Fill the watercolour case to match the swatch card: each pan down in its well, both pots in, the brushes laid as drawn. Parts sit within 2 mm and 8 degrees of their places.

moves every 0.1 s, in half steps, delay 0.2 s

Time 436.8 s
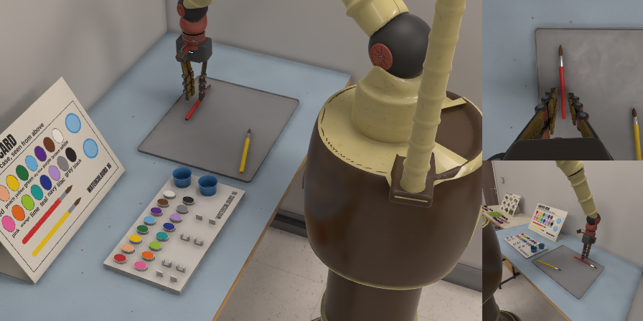C540 R474804689500600499593500464023e519655635

hold
hold
hold
R501496494
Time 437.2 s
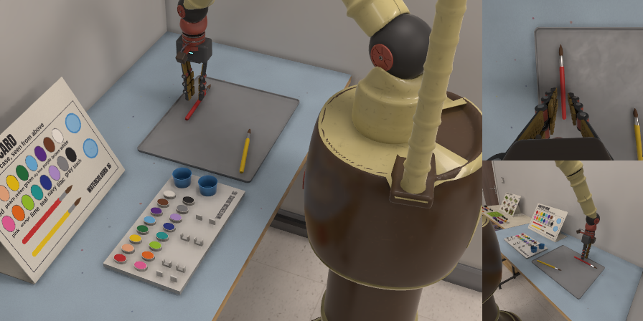C540 R474803689500600500593500464023e519655635

hold
hold
hold
R502514498
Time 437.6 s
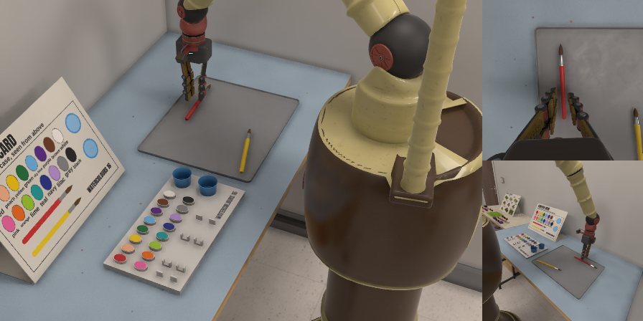C540 R474803689500600500593500464023e519655634

R503530496500500500485
R503532495
R501522496
R500510498
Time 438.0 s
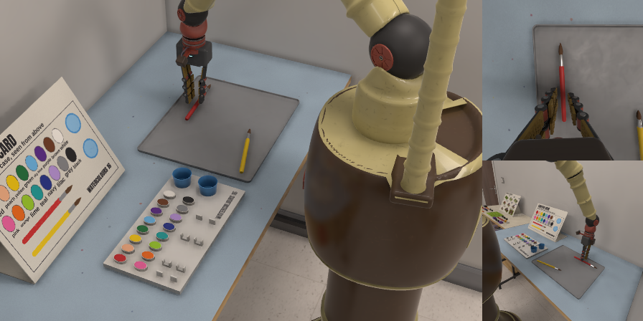C540 R474808688500600499593500464023e518659635

hold
hold
hold
hold
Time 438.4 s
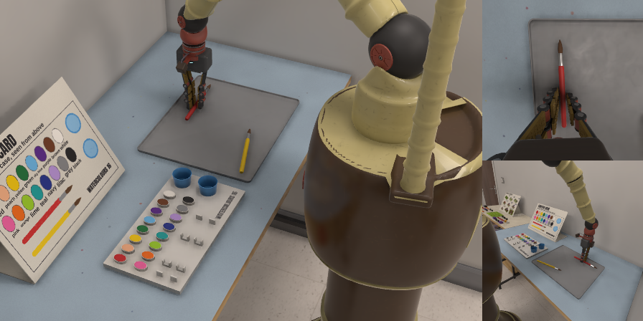C540 R474811688500600499593500464012e518660635

hold
R502480498
R501462494
R501442476
